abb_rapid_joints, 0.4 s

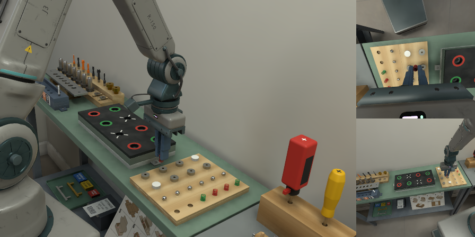R joints -7 24 -11 125 8 32 4, 457 -13 91, -1 0 -100, 24 97 0, 11. Torso joints 530. Base. Camera -146 -526 552, 72 56 -42, 63 -77 6
MoveAbsJ [-7.3,23.7,-10.6,125.4,8.0,32.0,4.4], vmax, fine, tool0;
g_MoveTo 10.9;
Set_torso [530.4];
Set_base [0.0,0.0,0.0];

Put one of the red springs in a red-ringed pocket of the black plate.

MoveAbsJ [-19.9,26.9,-11.1,119.8,9.0,34.1,16.2], vmax, fine, tool0;
g_MoveTo 6.9;
